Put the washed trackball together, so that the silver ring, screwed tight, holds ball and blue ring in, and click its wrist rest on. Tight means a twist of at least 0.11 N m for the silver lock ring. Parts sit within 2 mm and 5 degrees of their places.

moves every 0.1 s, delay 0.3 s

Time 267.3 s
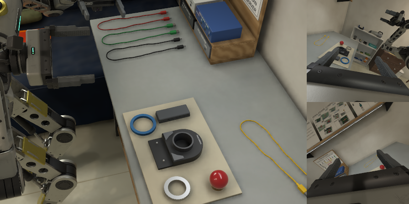C548 R469641414598507519517528405110e417703373 L462694520536507407409483463110e396737600

hold
B502500495
B506500481
B513500463
R500501499 L501500499 B518499448
B521499439
R500500499 L500500499 B522499437
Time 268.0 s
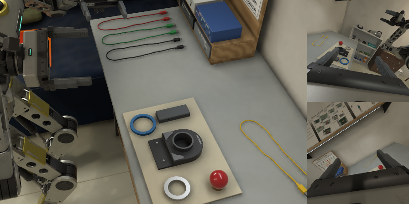C548 R468641410599507516513528405110e415703372 L465694517533507406407483466110e400737600

B520499441
B517499450
B512499465
B505500484
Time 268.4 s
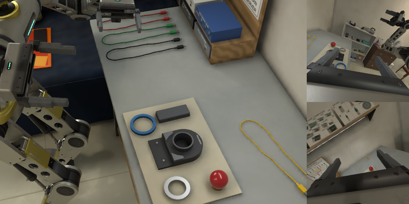C548 R460641395600507498496528404110e402703367 L477694500516507401403483483110e426737594

R501500501 L500500501
hold
L500500501
hold
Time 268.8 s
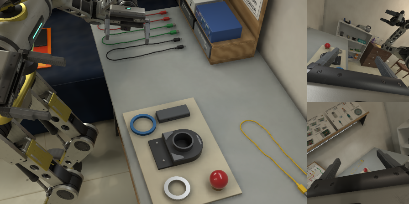C548 R456641388599507489488528405110e393703365 L481694492507507400402483492110e442737588

hold
R507507501500500501500 L502509496503503499500
R516516503499500503500 L505520490506505497500
R526525504499501504500 L509531484509508495500
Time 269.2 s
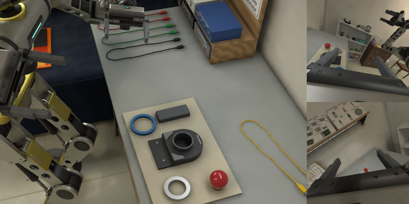C548 R456641388599507489488528405110e393703365 L481694492507507401402483492110e441737588

R532531505498501505500 L510539481511511494500
R536535506498501506500 L511544480513512494500
R538536506498501506470 L512546479513512494500
R538536507498500506500 L512546480513512493500
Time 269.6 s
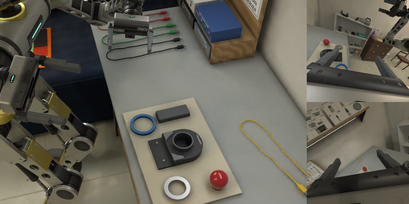C548 R464649390599511488486526404110e394706366 L483704487498517401401489500110e444737585

R538537507498500506500 L512545480514513493500
R538537507499501506500 L513545480514512493500
R537536507499501506500 L512543481513511494500
R532532505498501505500e508483496 L509537487510508495500
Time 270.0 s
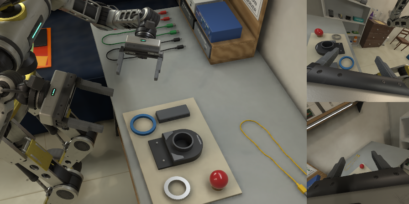C548 R480665393597520487483521404080e393708367 L489723478483536408402496517110e453736577

R528528503498501505500e524507502 L506530492506505497500
R529527504499500505500 L503525495504503498500
R533531505499500505500 L502521498
R536535506498501506500 L501515500
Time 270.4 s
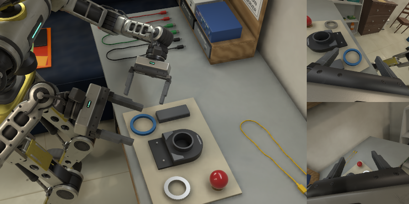C548 R495680396595528485479517404080e393700365 L493741472473553419405500531110e460734566

R538536507498501506500 L500508500
R538536507498501506500
R537537506498501506500
R537537506498501506500 L500500500
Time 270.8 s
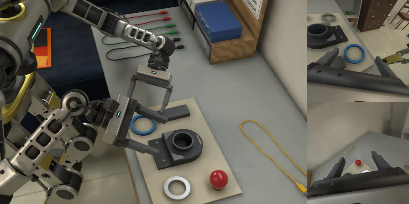C548 R510694399592536483477513403080e408710369 L494749471472555421406500533110e460735564

R537536506499501506500
R537536505499501506500e527513523
R537536505498501506500e526512524
R537537505498501506500
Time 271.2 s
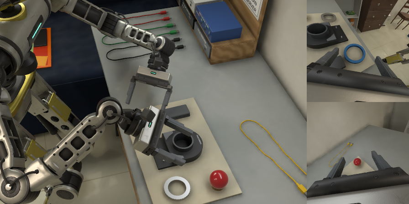C548 R526710402588543481475508403080e421717377 L494749471472555421406500533110e460735564

R537536505499501505500
R533535505499501505500
R523533503499501504500
R513529500
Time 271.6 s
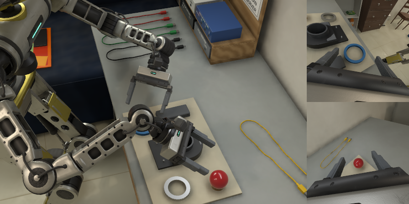C548 R542726405583551479474502404080e433722388 L494749471472555421406500533110e460735564

R505522499
R500515499
R499507499
hold
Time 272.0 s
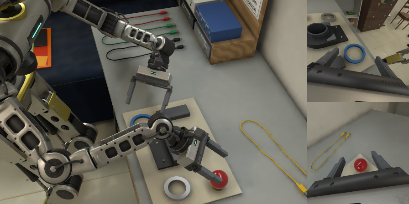C548 R551739407581554477473500404080e440723396 L494749471472555421406500533110e460735564

hold
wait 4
R500506501
R500511501
R500513501
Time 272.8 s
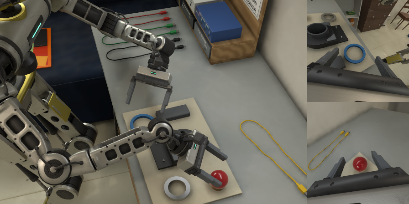C548 R551742407581554477473500404080e439725397 L494749471472555421406500533110e460735564

R501512500
R500511500
R500509501
R500505500
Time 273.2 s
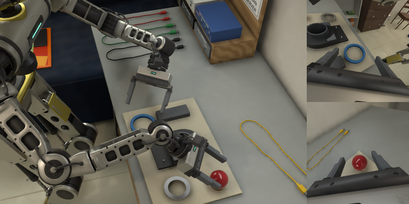C548 R551746407581554477473500404080e439726397 L494749471472555421406500533110e460735564

R500502500
hold
R500500500500500501467
hold
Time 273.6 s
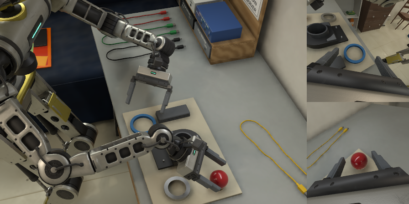C548 R551749407581554477473500404080e438727398 L494749471472555421406500533110e460735564

hold
hold
hold
hold
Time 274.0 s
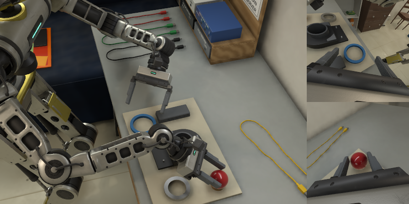C548 R551749407581555477473500404052e439727398 L494749471472555421406500533110e460735564

R500491500
R499480501
R497466505500498499500
R492461512500496499500
R483471524500492500500e494497491
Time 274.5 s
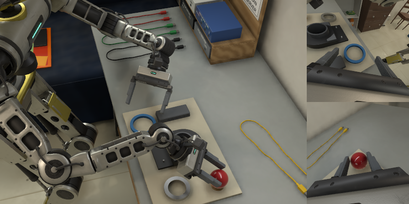C548 R551747407580555477473500404052e439726398 L494749471472555421406500533110e460735564

R474484536500488500500e488505492
R470495542500486500500
R469499544500486500500
R469501543500486501500
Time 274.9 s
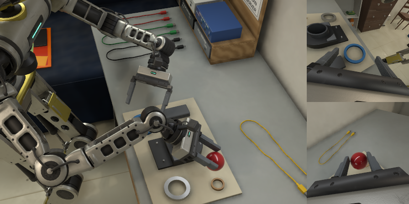C548 R546734415582554484481500402052e438723394 L494749471472555421406500533110e460735564

R471502541500487501500
R478509532500490500500
R486517521500493500500
R493518510
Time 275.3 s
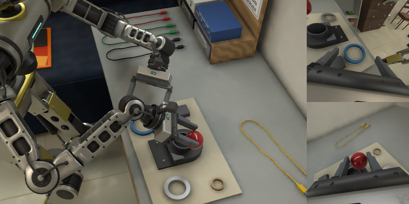C548 R532733432584555501502500400052e432726391 L494749471472555421406500533110e460735564

R497514503
R500508500
hold
R500501500
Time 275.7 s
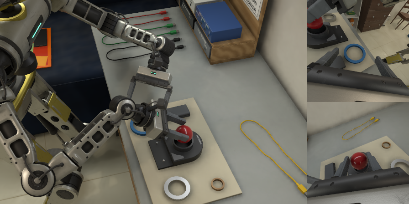C548 R526739440583555508510500400052e428729390 L494749471472555421406500533110e460735564

hold
hold
hold
hold
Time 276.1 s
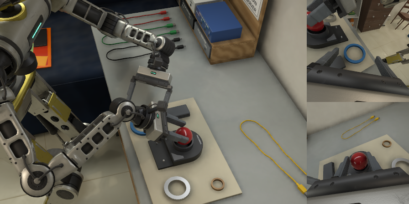C548 R526741440583555508510500400052e428730390 L494749471472555421406500533110e460735564

R500503500
R500506500
R500510501
R500511501
R500511500
R500510500
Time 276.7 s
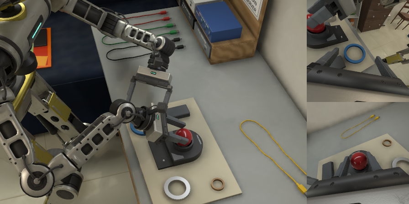C548 R526743440583555508510500400052e427730391 L494749471472555421406500533110e460735564

R500506500
hold
hold
R499500500500499500514
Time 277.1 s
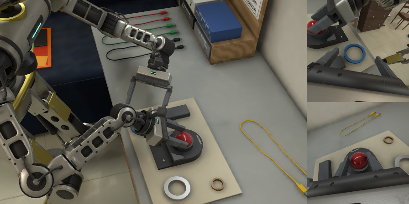C548 R526747440583555508510500400052e426732391 L494749471472555421406500533110e460735564

hold
R500500500500500500500
hold
hold
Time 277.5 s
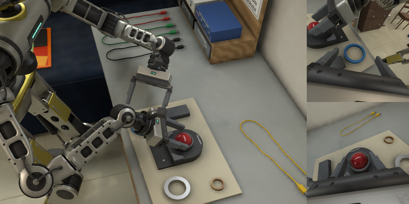C548 R526747440583555509511500401066e426732391 L494749471472555421406500533110e460735564

hold
R500490499e502499501 L498504492
R500481498500501501500 L497508484
R499480492501503506500 L496510480
R498485485502505511500 L497511480
R497493480503507514500 L498513486
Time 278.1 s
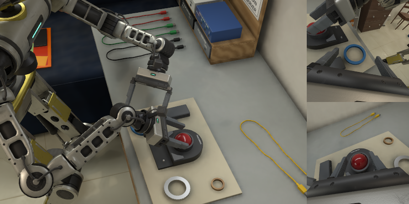C548 R526745440583555508510500401066e426732391 L494750468472555421406500533110e460735563

R497500478503508516534 L499514493e496506492
R497503478503508517500 L499512498
R497503479503508516500 L500510500
R496503479503508516500 L500507500
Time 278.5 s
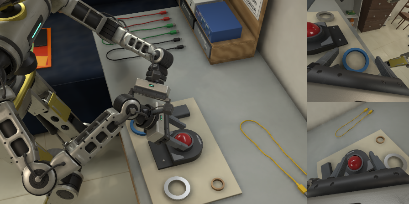C548 R525740433573568504501504400066e430726390 L493755461472555421406500533110e460736557

R496503479503508516500 L500503500500500500468
R496502479503508516500 L500500500
R495501479503509516500
R495501479503509516500
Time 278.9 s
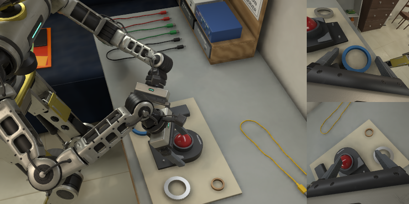C548 R524741424555584499488507401100e435721390 L492759461472555421406500533109e458738556

R496501479503508516500
R496501479503507516500 L500500500500500500493
R495501479503508516500
R495503480503508516500
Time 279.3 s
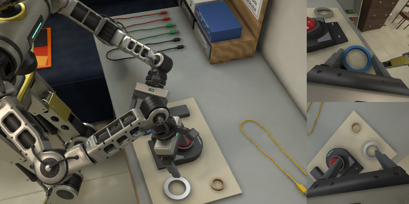C548 R522742415533594497474506404100e441716392 L492759461472555421406500533085e458738556

R496505482502507515500
R497515487501505511500
R498524492501504506500
R498525496
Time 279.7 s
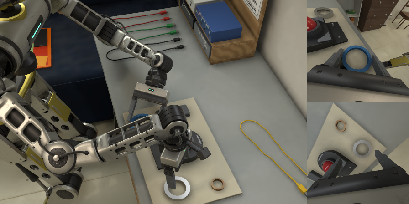C548 R521743406509600499462503407100e447710395 L492759461472555421406500533085e458738556

R499517498
R500508499
R501502500500500500500
hold
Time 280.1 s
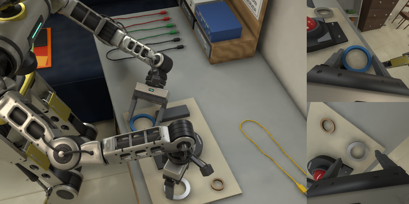C548 R520752403500600500458500409100e449710398 L492759461472555421406500533085e458738556

hold
L500489500
L501476500
L503463499500499500500
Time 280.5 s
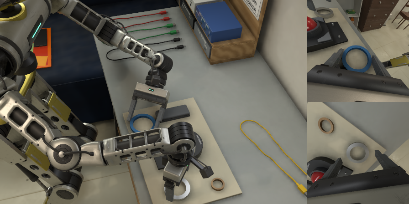C548 R520753403500600500458500409100e449710398 L492759461472555421406500533085e458738556

L505457496500497500500
L515464488500491500500
L526477480499485500500
L532490476499482500500
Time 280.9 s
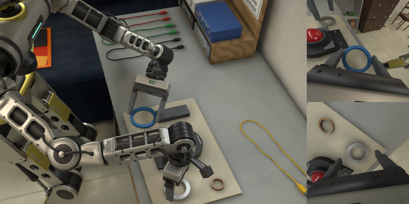C548 R520753403500600500458500409100e449710398 L493747461473555421405500532085e461735557

L533497475500481500500
L533500475500481500500e502497479
L533500476500480500500e501497478
L533501477500480499500e502495478
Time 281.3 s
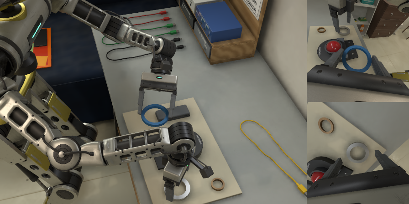C548 R520753403500600500458500409100e449710398 L505738452491555417401500511085e466731552

L532502478500481499500e502494478
L526509482500485500500
L518516487500489500500
R500500500 L510518494500494499500
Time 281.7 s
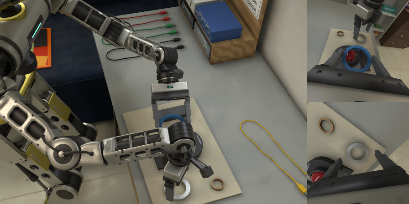C548 R520753403500600500458500409100e449710398 L519738443515555418402500482085e467728543

L503516498
L500510501
hold
L500500500
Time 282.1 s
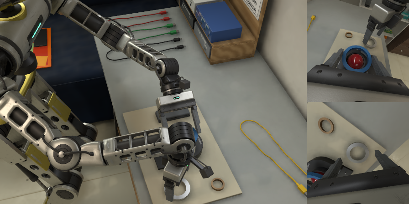C548 R520753403500600500458500409100e449710398 L526744438526555420405500469085e467728536

hold
hold
L500500500
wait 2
L500503500
L500506500
L500509500
L500511500
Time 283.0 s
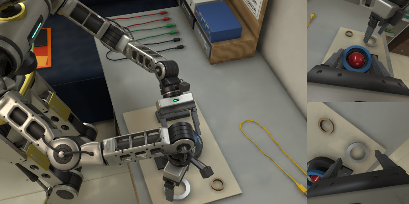C548 R520753403500600500458500409100e449710398 L526746438526555420405500469085e466729536

L499512500
L499511500
hold
hold
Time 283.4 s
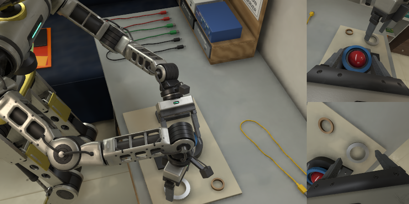C548 R520753403500600500458500409100e449710398 L526749438526555420405500469085e465730536

L500500500
hold
L500500500500500500510
L500500500500500500507
hold
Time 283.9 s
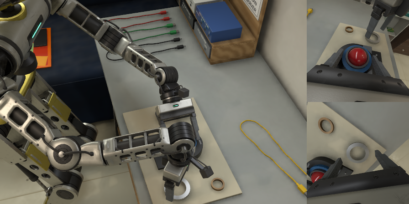C548 R520753403500600500458500409100e449710398 L525752438526555420405500469085e464731536

hold
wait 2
R500506500 L500489500
R500511501 L501477501500499500500
R500513501 L502466504501495501500
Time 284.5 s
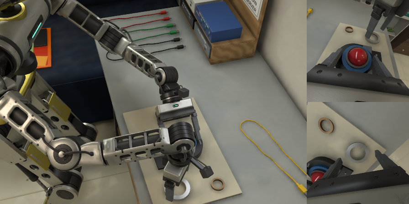C548 R520753403500600500458500409100e449710398 L525752438526555420405500469092e464731536

R500512501 L503464509501491502474
R500511500 L505475513501486502500
R500510500 L506492516502483503500
R500506500 L506500518502482504500e494509503
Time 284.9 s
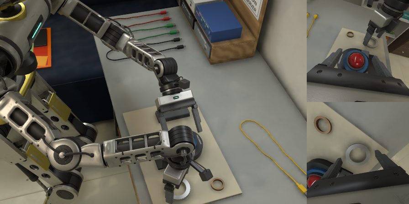C548 R520757403500600500458500409100e448712398 L526741439529555422406500465089e466728537

R500502500500500500468 L506501519502481504500
L506501518502481504500
L505501519502481503500
L504501520502481503500
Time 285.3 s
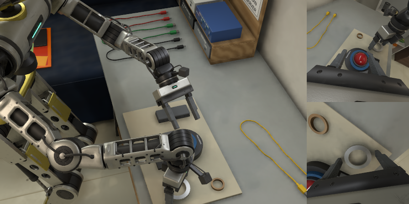C548 R520761403500600500458500409099e448713399 L528737447545559433418496443066e466729540

L502501521502481503500e503497506
L501501522502481504500e509490512
L500501524502481504500e511488513
L498501524502481504500e511487512
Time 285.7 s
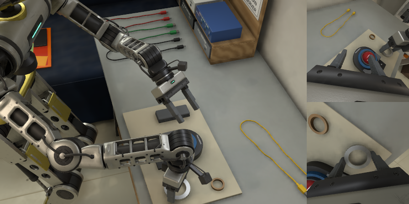C548 R520761403500600500458500409075e448713399 L530738455559563449438494422066e464732540

L497501525502481503500e510486511
L495500526502481503500e510485510
L493501527502481504500e510484510
L492501528502481504500e510482510
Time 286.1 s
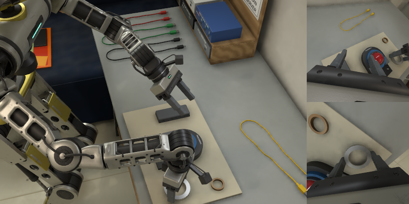C548 R520761403500600500458500409075e448713399 L529738465567567469463494407066e468727545

L491501529502482504500e509482509
L490501530502482504500e508483509
L490501529502481504500e508482507
L490500529502481504500e508480506
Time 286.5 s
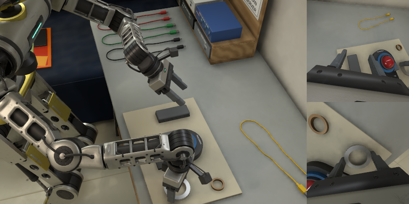C548 R520760403500600500458500409075e448713399 L526738477570571490491495401066e472720550

L489502528502482504500e506483506
L491508523501485503500e504488506
L493515516501489502500e502493505
L497518509e501496504
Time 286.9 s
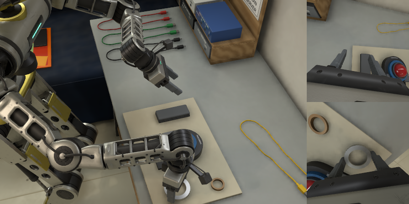C548 R520761403500600500458500409075e448713399 L521739490565575511519498402066e476713554

L499515503501498501500e502494502
L500509500e502495500
hold
hold
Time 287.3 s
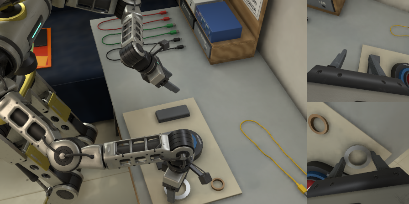C548 R520761403500600500458500409075e448713399 L519745496561576520531500405066e477709556

hold
R500490500
R500478500
R500465502
R501459507500498500500
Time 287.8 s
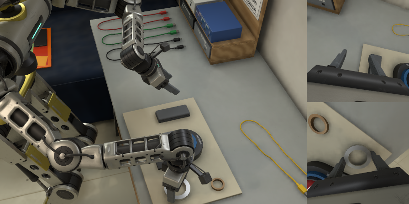C548 R520761403500600500458500409075e448713399 L519746496561577521532500405066e477708556

R504463521500494500500
R506474536500489501500e512481509
R507487547500486501500e513483512
R507496550500486500500
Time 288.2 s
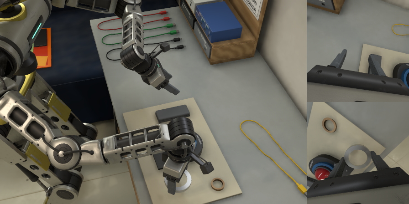C548 R520747404501600500459501409075e450709398 L519746496561577521532500405066e477708556

R508500551500486500500
R508501548501486500500
R506508537501489500500
R504517524500493500500 L500500500
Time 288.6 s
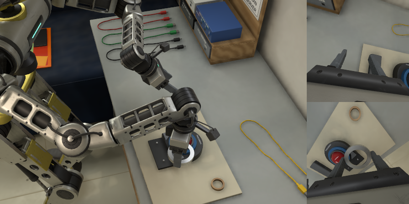C548 R522740422500600500476500403075e455703404 L519746496561577521532500405066e477708556

R502518512500496500500
R501514504
R500508500
hold
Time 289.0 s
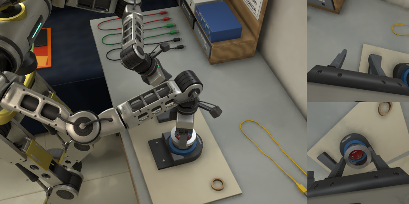C548 R525744439499600500492500400075e459704413 L519746496561577521532500405066e477708556

hold
hold
hold
hold
